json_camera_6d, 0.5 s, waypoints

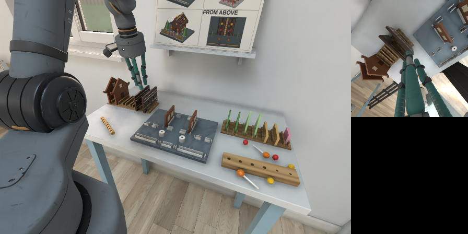R -152 -145 695, 6 71 70, 93 22 -29, 28. Base. Camera 1248, 1 -83 -56
{"arm": {"position": [-0.152, -0.145, 0.695], "rotation": [0.361, -0.671, 0.648, 0.931, 0.216, -0.295], "gripper": 0.028}, "base": [0.000, 0.000, 0.000]}

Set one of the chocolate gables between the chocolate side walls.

{"arm": {"position": [-0.285, -0.208, 0.772], "rotation": [0.341, -0.740, 0.580, 0.936, 0.207, -0.286], "gripper": 0.028}, "base": [0.000, 0.000, 0.000]}
